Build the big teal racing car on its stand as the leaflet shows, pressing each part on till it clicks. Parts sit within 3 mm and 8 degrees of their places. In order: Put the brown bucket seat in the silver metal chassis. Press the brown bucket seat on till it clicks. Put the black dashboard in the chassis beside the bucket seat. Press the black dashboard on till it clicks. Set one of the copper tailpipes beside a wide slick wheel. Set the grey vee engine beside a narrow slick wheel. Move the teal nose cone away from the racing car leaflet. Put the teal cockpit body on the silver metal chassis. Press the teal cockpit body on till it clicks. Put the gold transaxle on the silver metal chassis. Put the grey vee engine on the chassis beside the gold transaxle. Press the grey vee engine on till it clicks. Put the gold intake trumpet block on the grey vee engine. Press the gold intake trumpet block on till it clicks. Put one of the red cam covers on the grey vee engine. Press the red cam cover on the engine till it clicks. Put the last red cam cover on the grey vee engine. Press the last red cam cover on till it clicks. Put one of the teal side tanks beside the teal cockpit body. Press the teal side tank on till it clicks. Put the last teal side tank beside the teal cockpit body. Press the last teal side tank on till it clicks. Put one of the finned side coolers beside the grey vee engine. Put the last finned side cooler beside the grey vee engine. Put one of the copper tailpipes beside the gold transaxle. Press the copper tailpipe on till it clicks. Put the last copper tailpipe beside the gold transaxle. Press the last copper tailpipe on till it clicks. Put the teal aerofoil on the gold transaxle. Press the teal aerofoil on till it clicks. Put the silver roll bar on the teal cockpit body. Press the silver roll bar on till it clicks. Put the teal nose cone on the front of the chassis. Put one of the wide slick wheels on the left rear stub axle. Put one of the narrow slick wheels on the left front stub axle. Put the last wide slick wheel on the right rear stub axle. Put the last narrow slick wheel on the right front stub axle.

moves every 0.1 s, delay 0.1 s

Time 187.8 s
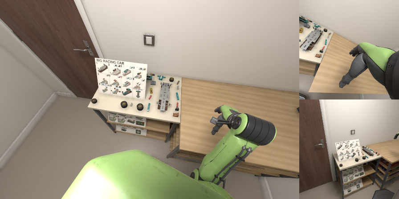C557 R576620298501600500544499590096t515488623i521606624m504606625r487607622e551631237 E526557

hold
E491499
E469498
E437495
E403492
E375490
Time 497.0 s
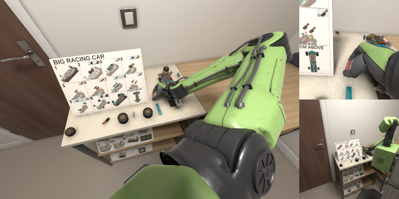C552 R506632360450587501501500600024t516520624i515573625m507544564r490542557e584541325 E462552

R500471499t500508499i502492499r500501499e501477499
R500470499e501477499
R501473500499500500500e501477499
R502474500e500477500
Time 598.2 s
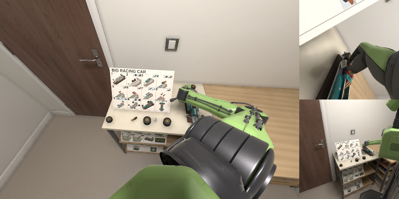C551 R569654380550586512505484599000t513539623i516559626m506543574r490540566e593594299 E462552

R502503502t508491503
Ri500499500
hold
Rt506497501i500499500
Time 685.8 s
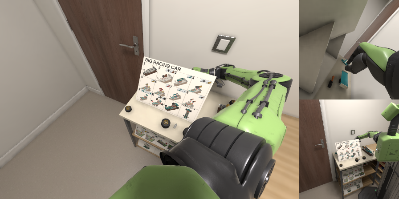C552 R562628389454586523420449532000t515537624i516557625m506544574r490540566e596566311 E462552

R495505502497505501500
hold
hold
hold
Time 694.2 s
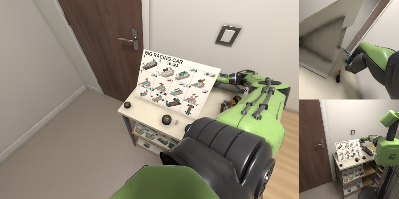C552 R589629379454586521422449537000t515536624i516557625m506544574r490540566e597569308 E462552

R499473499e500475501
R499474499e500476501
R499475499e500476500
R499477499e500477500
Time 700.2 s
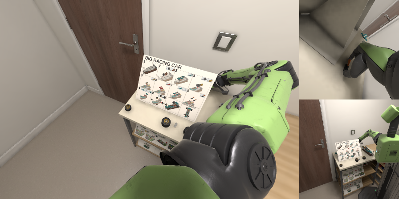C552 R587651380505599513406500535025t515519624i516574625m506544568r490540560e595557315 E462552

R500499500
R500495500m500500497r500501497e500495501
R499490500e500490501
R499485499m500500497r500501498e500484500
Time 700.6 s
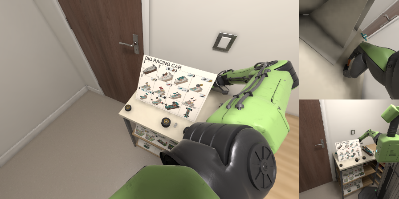C552 R587651380505599513406500535025t515519624i516574625m506544565r490542557e595557315 E462552

R499480499e500480500
R500475499e499477501
R500471499e499475502
R500471499e499475502
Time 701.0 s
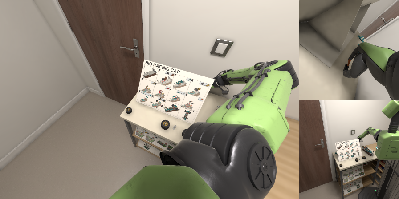C552 R587650380504599513406499534025t515519624i516574625m506544563r490542556e595557315 E462552

R499473499e499476501
R499475498e499476501
R499474498e499476501
R500475498e499476501
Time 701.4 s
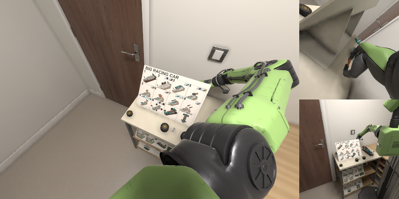C552 R587650380504599513406499534025t515519624i516574625m506544563r490542556e595557315 E462552

R500475499e500476501
R499476498e500477500
R499474498e499476501
R499474498e499476501
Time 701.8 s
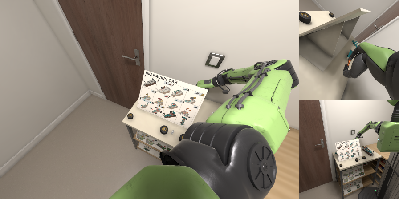C552 R587650380504599513406499534025t515519624i516574625m506544563r490542556e595557315 E462552

R499474499t503520496i502479495m500501499r500501500e499476501
R499476498e500477500
R499475498e500477500
R500475498e500477501
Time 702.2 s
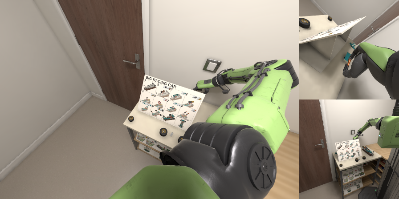C552 R587650380504599513406499534026t516519624i515574625m506545562r490543556e595557315 E462552

R500474499e499476501
R499475498e500477501
R499478498e500477500
R499483498e501479499
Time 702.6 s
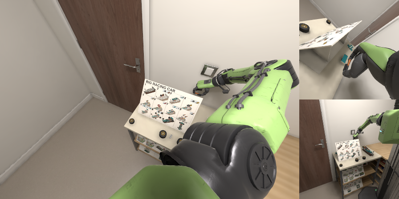C552 R587650380504599513406499534026t516519624i515574625m506545562r490543556e595557315 E462552

R500489499t500521495e501486499
R500495499
hold
R500499501
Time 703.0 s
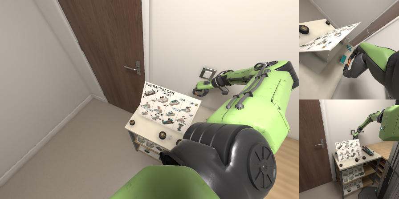C552 R587651379505599513406500535026t515519624i515574625m506545562r490543556e595557315 E462552

hold
hold
R491493504499500501500
R482487509498500502500
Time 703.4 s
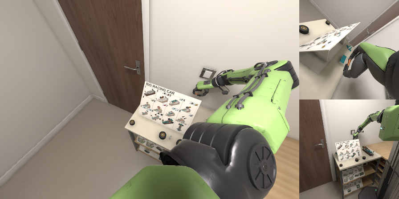C552 R586650380504599513406499535026t515519624i515574625m506545562r490543556e594557315 E462552

R472480514496499503500
R465476516495499504500
R461473516495499504500
R461472513495499505500
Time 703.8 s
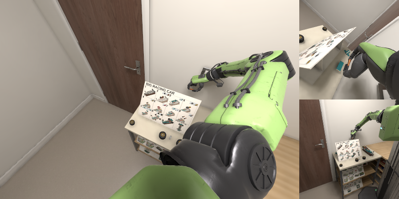C552 R573641386499600506406497534026t515519624i515574625m506545562r490543556e589551321 E462552

R462471512494499504500
R462470510494499504500
R461470509494499503500
R462471507494500503500
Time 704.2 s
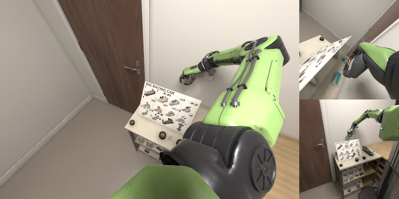C552 R557629390494600498406495533026t515519624i515574625m506545562r490543556e582543327 E462552

R467474504494500502500
R473478502495499501500
R479483501496499501500
R485488500497500501500
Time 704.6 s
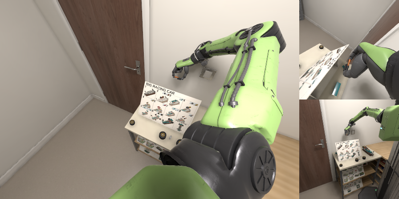C552 R545620391492599490405496532026t515519624i515574625m506545562r490543556e577537330 E462552

R492493499
hold
hold
hold
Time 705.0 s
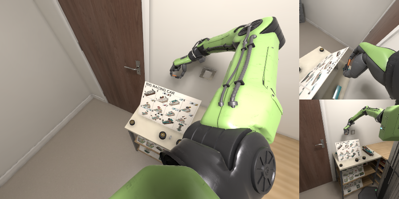C552 R543618391491599489406496532026t515519624i515574625m506545562r490543556e576536330 E462552

R500500500
B500500501
B500500507
B500500520
B500500536
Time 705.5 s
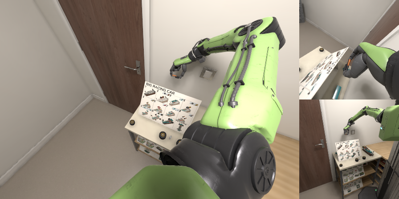C552 R543618391491599489406495533026t515519624i515574625m506545562r490543556e575536331 E462552

R497499500 B500500550
B500500560
R497499500500499499500 B500500569
B500500575
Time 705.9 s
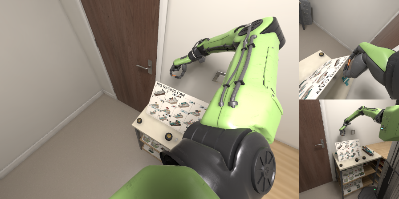C552 R542618391491599489406495532026t515519624i515574625m506545562r490543556e573536332 E462552

B500500577
R499500500 B500500576
B500500572
B500500566
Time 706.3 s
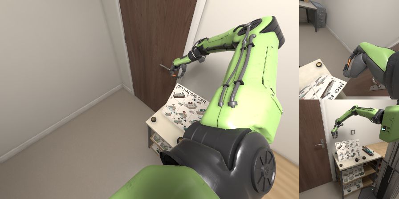C552 R542618391492599489405496532026t515519624i515574625m506545562r490543556e572535332 E462552

B500500555
R501500499 B500500544
R502500499 B500500530
B500500515
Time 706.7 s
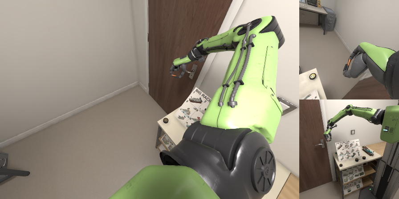C552 R542618391492599489405496532026t515519624i515574625m506545562r490543556e575536331 E462552

R503500499500501501500 B505500504
B516500499
R500500501 B530500499
B543500500
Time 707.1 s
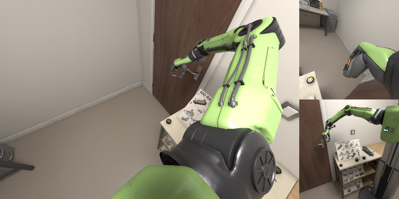C551 R542618392491599489406495533026t515519624i515574625m506545562r490543556e573536333 E462552

B554500500
B561500500
B564500500
B563500501
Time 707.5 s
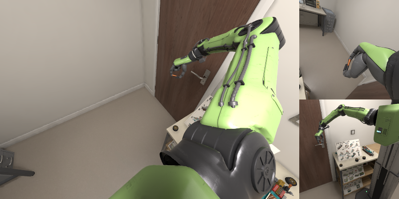C552 R543618391492599489406496533026t515519624i515574625m506545562r490543556e574536332 E462552

B557500500
B549500500
B538500500
B524500501
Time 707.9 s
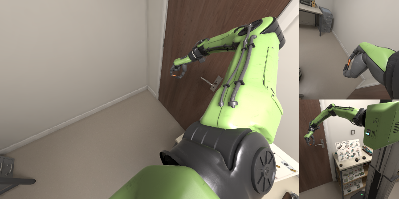C552 R543618391492599489406496533026t515519624i515574625m506545562r490543556e576536330 E462552

B510500499
B501500493
B499500482
B499500469
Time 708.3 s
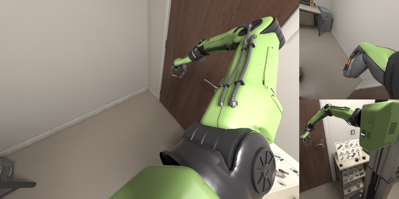C552 R543618391492599489406496533026t515519624i515574625m506545562r490543556e577536329 E462552

R501501501 B500500456
B500500446
R502500500 B500500437
B500500430
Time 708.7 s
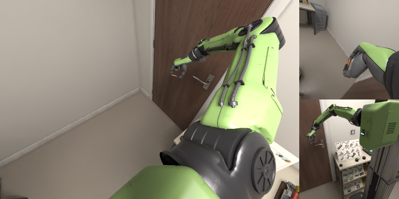C552 R543618391492599489406496533026t515519624i515574625m506545562r490543556e579536328 E462552

B500500424
B500500421
R500500500 B500500419
R500500500 B500500420
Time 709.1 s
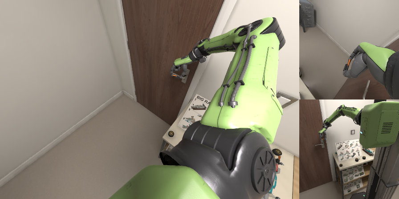C552 R543618391491599489406495533026t515519624i515574625m506545562r490543556e579536328 E462552

B500500422
B500500427
B500500434
B500500443
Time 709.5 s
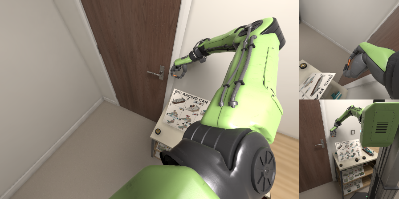C552 R544618391491599489406495533026t515519624i515574625m506545562r490543556e578536328 E462552

R498500500 B500500452
R497500500500500499500 B500500464
B500500476
R498499500 B500500489
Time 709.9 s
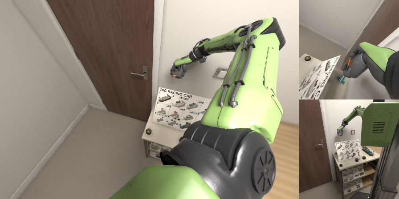C552 R543618391492599489406496533026t515519624i515574625m506545562r490543556e576536330 E462552

R497499500
hold
hold
hold
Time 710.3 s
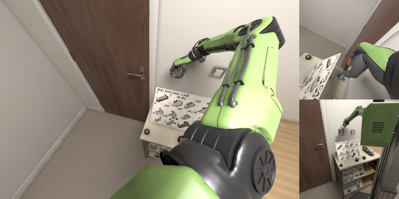C552 R543618391492599489406496532026t515519624i515574625m506545562r490543556e576536330 E462552

hold
R508506502500504500500
R517512504501509499500
R527520506501514499500
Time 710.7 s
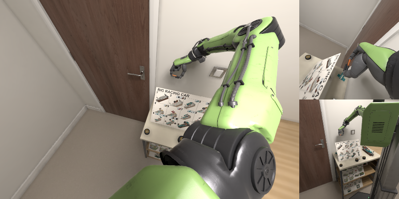C552 R545620392492599489407496536026t515519624i515574625m506545562r490543556e577537330 E462552

R534524506501518499500
R539527506501519499500
R540526504501519498500
R541527501501519497500t502520496
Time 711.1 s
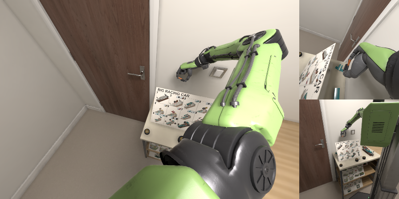C552 R559630394491599493418497558026t515519624i515574625m506545562r490543556e584545326 E462552

R542526499501520497500
R543526497501519497500
R545525495501519497500
R546525492501519497500
